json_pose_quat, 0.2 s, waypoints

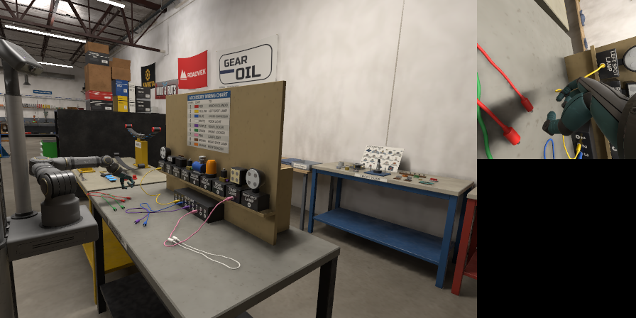R 429 343 950, 15 -38 -91, 93 37 0, 15, tips 14 20 90, 14 58 91, 5 37 63. Base. Camera -20 -1224 1383, 63 76 -15, 77 -64 4
{"arm": {"position": [0.429, 0.343, 0.950], "rotation": [0.173, 0.550, 0.809, -0.116], "gripper": 0.015, "thumb": [0.014, 0.020, 0.090], "index": [0.014, 0.058, 0.091], "middle": [0.005, 0.037, 0.063]}, "base": [0.000, 0.000, 0.000]}

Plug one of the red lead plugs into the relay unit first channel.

{"arm": {"position": [0.429, 0.343, 0.932], "rotation": [0.172, 0.551, 0.809, -0.115], "thumb": [0.015, 0.021, 0.090], "index": [0.014, 0.059, 0.091]}}
